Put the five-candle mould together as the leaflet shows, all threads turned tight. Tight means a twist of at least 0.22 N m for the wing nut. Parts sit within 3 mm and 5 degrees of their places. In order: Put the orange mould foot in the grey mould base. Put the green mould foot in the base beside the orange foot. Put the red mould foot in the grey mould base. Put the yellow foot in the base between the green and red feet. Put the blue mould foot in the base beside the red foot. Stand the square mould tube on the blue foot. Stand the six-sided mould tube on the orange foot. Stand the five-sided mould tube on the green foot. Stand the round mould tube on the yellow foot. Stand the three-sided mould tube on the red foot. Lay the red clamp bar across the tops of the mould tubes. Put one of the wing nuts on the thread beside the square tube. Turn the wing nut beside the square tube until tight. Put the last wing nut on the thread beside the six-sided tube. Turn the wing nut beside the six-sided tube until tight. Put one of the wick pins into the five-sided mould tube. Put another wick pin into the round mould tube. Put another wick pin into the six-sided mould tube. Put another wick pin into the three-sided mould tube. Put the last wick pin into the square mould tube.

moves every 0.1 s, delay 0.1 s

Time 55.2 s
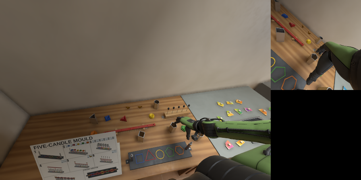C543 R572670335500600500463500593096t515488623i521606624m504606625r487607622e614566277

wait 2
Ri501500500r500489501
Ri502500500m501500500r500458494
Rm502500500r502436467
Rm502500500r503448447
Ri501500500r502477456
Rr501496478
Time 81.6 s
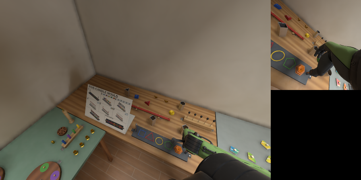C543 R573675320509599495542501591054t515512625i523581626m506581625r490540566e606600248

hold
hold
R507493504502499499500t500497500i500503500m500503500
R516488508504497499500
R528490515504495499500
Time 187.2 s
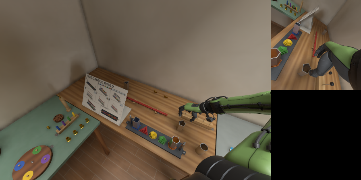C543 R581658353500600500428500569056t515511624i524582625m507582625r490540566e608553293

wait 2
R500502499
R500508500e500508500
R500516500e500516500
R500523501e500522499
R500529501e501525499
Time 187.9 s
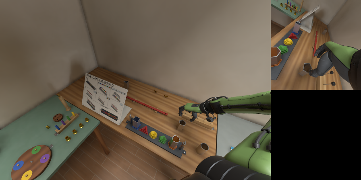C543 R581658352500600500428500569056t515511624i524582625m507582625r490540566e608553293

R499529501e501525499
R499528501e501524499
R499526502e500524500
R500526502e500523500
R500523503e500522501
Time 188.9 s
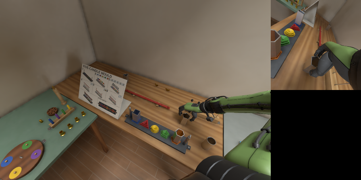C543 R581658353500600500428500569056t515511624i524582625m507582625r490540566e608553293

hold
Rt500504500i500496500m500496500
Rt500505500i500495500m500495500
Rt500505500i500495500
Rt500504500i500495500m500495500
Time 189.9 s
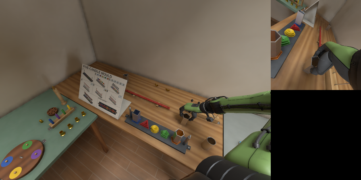C543 R581658352500600500428500569040t515517625i524572626m506573625r490540566e608553293

Rt501513498i499495499m500496499r500500497
Rt501520496i499493498m500493498
Rt501514498i499494499m500494499r500500497
Rt501514497i499492498m500492498r500500497
Rr500500497
Rt501515497r500500497
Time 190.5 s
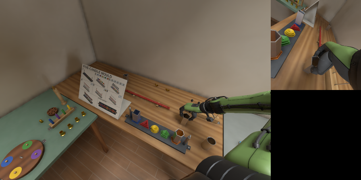C543 R581658352500600500428500569037t515520624i524572625m506573625r490540562e608553293

Ri499492499r500500497
Rt501516497
Rt502517497r500501497
R500496500i499491498m499492498e500497500
R500491500t502518496e500491500
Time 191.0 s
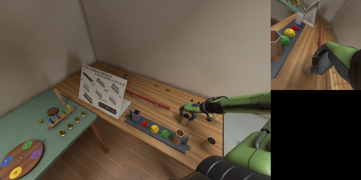C543 R581658352500600500428500569037t515520624i524572626m506572625r490541557e608553293

R500488500m500491498r500501499e500489500
R499492499i498491498e500492500
Rt501519495i498490497m500491497r499502499
R500500500t501520495i498490498
hold
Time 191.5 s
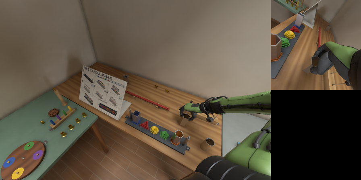C543 R581658352500600500428500569036t515520624i524571625m506572625r489543556e608553293

hold
R496493501499496502500
R491487502498491503500
R486484502498486503500
R481484500498482502500
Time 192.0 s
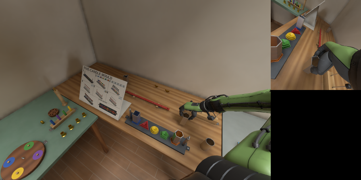C543 R578655353498600498422499563036t515521624i524571625m506572625r489543555e606551296

R478486497498481502500
R477487494499481502500
R477489492500480501500
R477490490500480501500
R477492488500481501500
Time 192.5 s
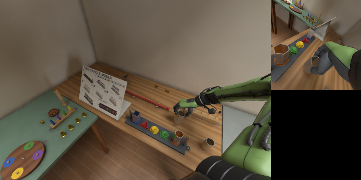C543 R566648350496600495405498530036t515521624i524571625m506572625r489543555e600545304

R477493487500481501500
R477494486500481500500
R477496485501480500500
R478498483501480501500
R478500481501481501500
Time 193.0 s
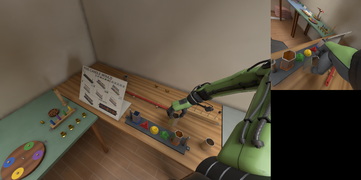C543 R555646342497600495400497495036t515521624i524571625m506572625r489543555e593540310

R479501480501481501500
R480503479501481501500
R483506479502482500500
R486508480502485500500
R490509484503490499500
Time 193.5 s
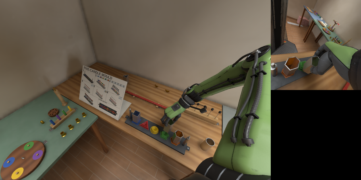C543 R546648333498600497406497466036t515521624i524571625m506572625r489543555e585538316

R495509489504494499500
R498506494502497499500
hold
hold
hold
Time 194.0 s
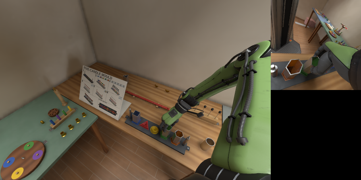C543 R544651329499600500409499458036t515521624i524571625m506572625r489543555e583538318

hold
R499499500501500500500
R499499501
hold
hold
hold
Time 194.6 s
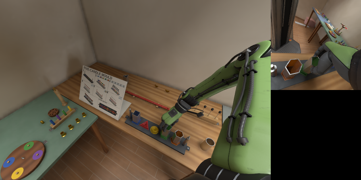C543 R544651329499600501409500458036t515521624i524571625m506572625r489543555e583538318

hold
hold
R500502499
R500508499e499507500
R499513500e499513500
R499514501e499514500
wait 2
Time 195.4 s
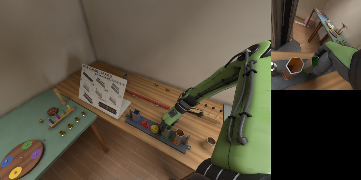C543 R543650330499600501409499458036t515520624i524571625m506572625r489543555e583538318

hold
hold
Rt500516497i499492498m501493498
Rt500506499i499497499m500497499
Rt500499500i500501500m500501500
R500501500t500498500i500502500m500502500
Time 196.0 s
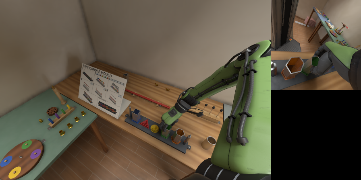C543 R544651330499600501409500458040t515518624i524573625m506573625r489543555e583538318

Rt500497500i500503500m500503500
Rt500496500i500504500m500504500
Rt500495500i500507500m500505500r500498504
Rt500497500i500505500r500499505
Rt500499500r501499505
Rr501499506
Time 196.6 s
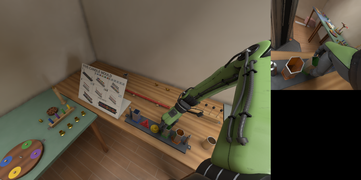C543 R544651329499600501409500458051t515514624i524580625m506579625r489542560e583538318

hold
Rr500499504
Rr500499502
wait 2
R500499500
R500495500e500494500
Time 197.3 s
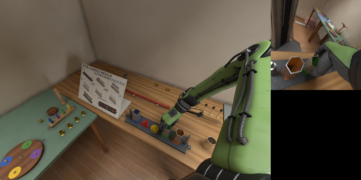C543 R544651329499600501409500458051t515514624i524580625m506579625r490540566e583538318

R500487500e500487500
R500479499e500480500
R500473499e500476500
R500471499e500475500
R501472500e500475500
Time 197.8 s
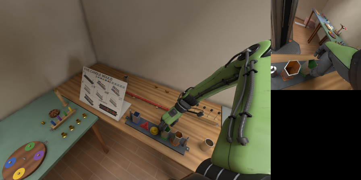C543 R543650330499600500409499458051t515514624i524580625m506579625r490540566e583537318

R501474499e500477500
R501475498e500477500
R501474498e500477500
R501475498e500477500
R501474499e500476500
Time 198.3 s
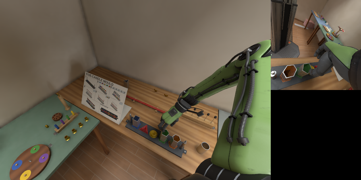C543 R543650330498600500409498458051t515514624i524580625m506579625r490540566e583537318

R501475499e499477500
R501478499e499477501
R501485499e499482501
hold
hold
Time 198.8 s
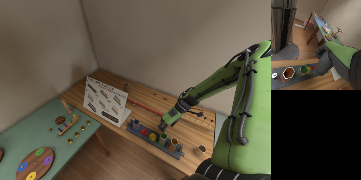C543 R544651329499600501409500458051t515514624i524580625m506579625r490540566e583538318

hold
hold
R499499500
R500500500500501500500t500497500i500504500m501504500
R507503502501505500500
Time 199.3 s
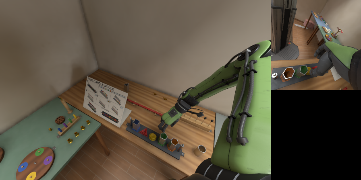C543 R544651330499600501409500459053t515513624i524582625m506581625r490540566e584538318

R516507506501509501500t500497500
R526511508501514501500
R532513508502517501500m500501501
R536515505502519501500
R537516502501519501500
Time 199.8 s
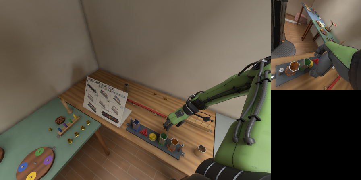C543 R557657333498600504402499482058t515511624i524583625m507584625r490540566e596545308

R538517499501520500500
R538518497501520500500
R539519493500519500500
R539520490499519500500
R539520486499519500500
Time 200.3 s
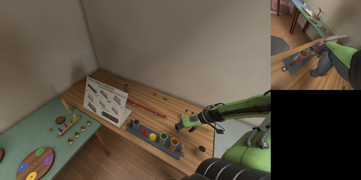C543 R577666330499600504402498517058t515511624i524583625m507584626r490540566e608556292

R538521482499519500500
R538522478499519500500
R536522475498519499500
R533521474498518499500
R528518475498515500500
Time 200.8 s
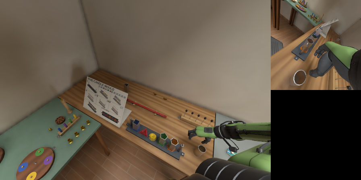C543 R598678318500600502414499552058t515511624i524583625m507584626r490540566e615566274

R520514480498511500500
R513510486498508499500
R507505493499504499500
hold
hold
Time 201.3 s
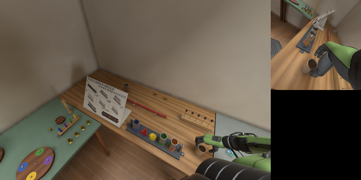C543 R603681312500600500420500560058t515511624i524583625m507584626r490540566e616570267

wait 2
R499500499
R499505499e500505499
R500512500e500513499
R500519500e500519500
R500519501e500520500
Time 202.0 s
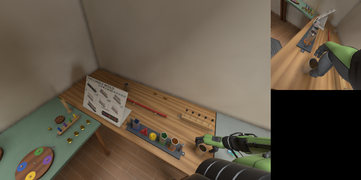C543 R603681312501600500420500560058t515511624i524583625m507584626r490540566e616570267

R500513501e500514500
hold
hold
hold
hold
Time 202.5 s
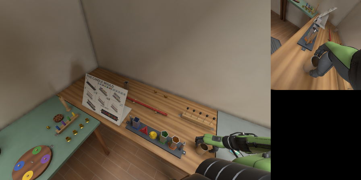C543 R603681312500600500420500560058t515511624i524583625m507584626r490540566e616570267

hold
Rt500505500i500495500m500495500
hold
Rt500505500i500495500m500494500
Rt500504500i500495500m500494500
Rt500504500i500495500m500494500
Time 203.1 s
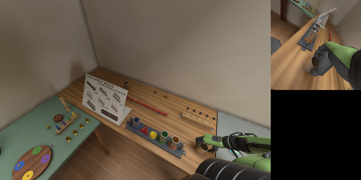C543 R603681312500600500420500560046t515516624i524578625m507577626r490540566e616570267

Rt500504500i500495500m500494500
Rt500504500i500495500m500494499
Rt500499500i500495500m500500499
Rt500507499i499498499m500496498
Rt501515497i499495499m499493498r500500497
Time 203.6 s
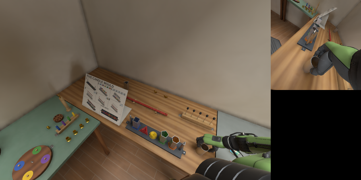C543 R603681312500600500420500560041t515517624i524573625m507573625r490540566e616570267

Rt501521496i499493499m499491498
Rt501521496i499491499m499490498r500500497
Rt501519496i499491498m500490497r500500497
hold
Rr500500497
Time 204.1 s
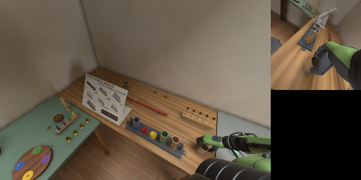C543 R603681312500600500420500560038t515519624i524573625m506572625r490540561e616570267

hold
Rr500501497
R500498500
R500492500e500493500
R500486500r500501498e500486500
R499483499e500483499
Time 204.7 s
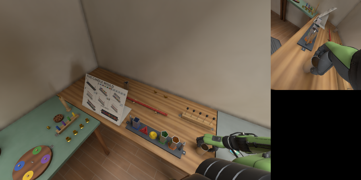C543 R603681312500600500420500560038t515519624i524573625m506572625r490541557e616569267

R499487499e500488499
Rr499501499
hold
hold
R495493510497500502500
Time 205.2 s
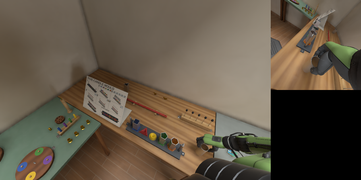C543 R603681312500600500420500560038t515519624i524573625m506572625r489543555e616570267

R488485520495501503500
R479480531493502503500
R472479537492504501500
R466479539493505500500
R462479537494507500500
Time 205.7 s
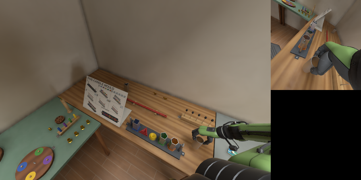C543 R591672327497599489423505563038t515519624i524573625m506572625r489543555e612561283

R460480533495508499500
R458480530497508498500
R455482526499509497500
R455483522502510496500
R458486516505511494500
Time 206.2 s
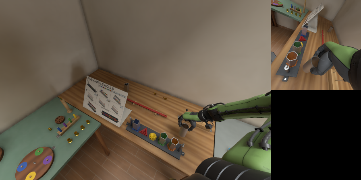C543 R572664340499599484432511573038t515519624i524573625m506572625r489543555e604551298

R463487509508511493500
R468485504510511493500
R470481500510511493500
R466475498508511496500
R460469497507512499500
